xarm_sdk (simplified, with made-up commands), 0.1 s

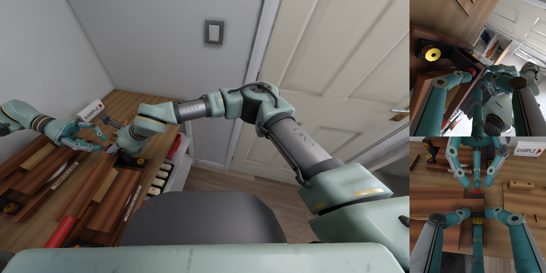R 396 302 144, 12 71 -70, 80 -49 -36, 32, tips 0 -24 147, 21 12 147, -21 13 147. L 409 386 150, -14 -86 -48, 82 -37 43, 30, tips 0 24 146, 19 -11 146, -21 -12 147. Base. Camera 103 3 556, 64 -1 -77, -1 -100 0
right.set_servo_cartesian([396.1, 301.8, 143.7, -152.6, -38.4, 40.7])
right.set_gripper_position(194)
right.move_thumb(0.0, -24.3, 146.7)
right.move_index(20.7, 11.8, 147.0)
right.move_middle(-21.0, 12.5, 147.0)
left.set_servo_cartesian([408.9, 385.7, 149.6, 138.1, 49.6, 31.2])
left.set_gripper_position(182)
left.move_thumb(0.0, 23.7, 146.5)
left.move_index(18.9, -10.9, 145.6)
left.move_middle(-20.9, -11.9, 146.8)
base.move(0.0, 0.0, 0.0)

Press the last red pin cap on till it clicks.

right.set_servo_cartesian([396.0, 301.8, 143.8, -152.6, -38.4, 40.7])
right.set_gripper_position(193)
right.move_thumb(0.0, -24.2, 146.7)
right.move_index(20.7, 11.6, 147.0)
right.move_middle(-21.0, 11.5, 147.0)
left.set_servo_cartesian([408.2, 382.8, 150.7, 137.5, 49.8, 30.7])
left.set_gripper_position(187)
left.move_thumb(0.0, 23.8, 146.5)
left.move_index(20.2, -11.6, 145.9)
left.move_middle(-20.8, -11.7, 146.8)
base.move(0.1, -0.1, 0.0)
